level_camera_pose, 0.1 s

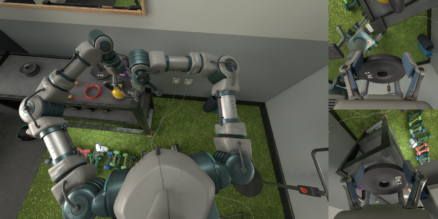R -108 528 323, -13 99 9, -54 0 -84, 80. L -199 526 382, 13 99 -9, 54 0 84, 80. Base. Head -12 66. Camera 1592, 0 92 40, 100 0 0
R473632331487599509446500416080 L450631345513599491554500584080 B500500500 E500500

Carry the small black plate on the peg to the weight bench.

R472631332485598510445500416078 L452631344515598490555500583078 B492487565
